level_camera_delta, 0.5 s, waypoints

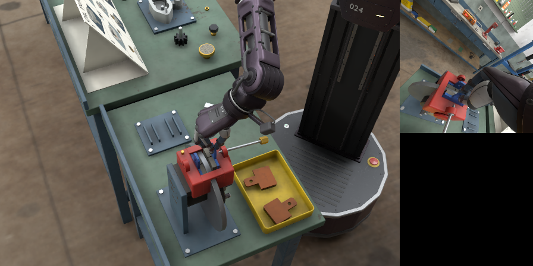R 25 894 612, 0 100 3, -98 1 -21, 0, tips 13 31 104, 20 42 105, 5 45 105, -9 36 47, -18 35 43. Base. Camera 1952, 0 81 59, 100 0 0

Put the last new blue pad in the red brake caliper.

R500519500500500500499t504514495i498495497m499495497r500499500l500500500 B500500500
